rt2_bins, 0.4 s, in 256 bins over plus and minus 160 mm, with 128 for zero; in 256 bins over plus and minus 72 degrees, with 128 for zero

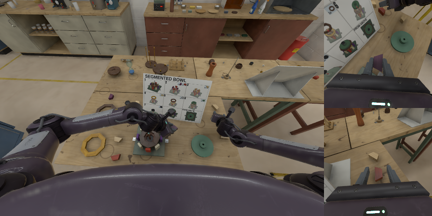R 499 -389 68, 75 -32 -59, -39 -92 0, 51. L 375 -61 130, 24 -55 -80, -92 -40 1, 26. Base. Head 0 56. Camera 126 -2 703, 56 0 -83, 0 -100 0

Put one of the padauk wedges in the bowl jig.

0 128 128 128 128 128 128 137 122 146 138 128 128 157 255 128 128 128 128 128
